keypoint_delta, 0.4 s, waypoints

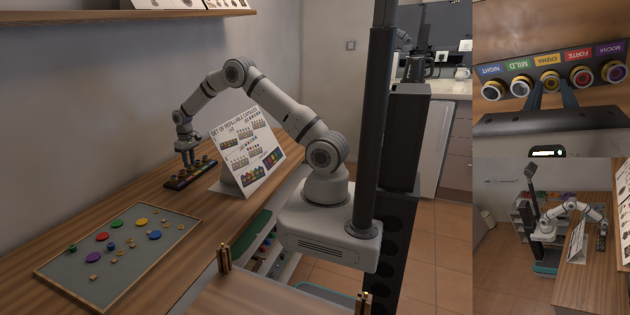R -260 563 1248, 0 100 0, -58 0 -82, 31. Base. Camera 625, -3 40 91, 100 8 0

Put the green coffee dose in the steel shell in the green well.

R500485494500500502500500502 B500500500
